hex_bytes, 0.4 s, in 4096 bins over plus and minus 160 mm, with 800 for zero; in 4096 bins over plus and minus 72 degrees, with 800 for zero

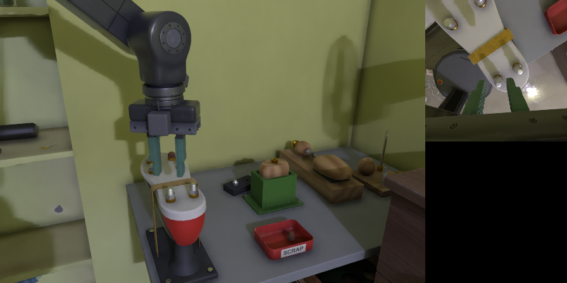R -81 250 530, 0 100 0, 99 0 -15, 32. Camera 479, 0 35 94, 100 1 0

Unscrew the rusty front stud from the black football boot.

C366FF7A28027FB65CB6A
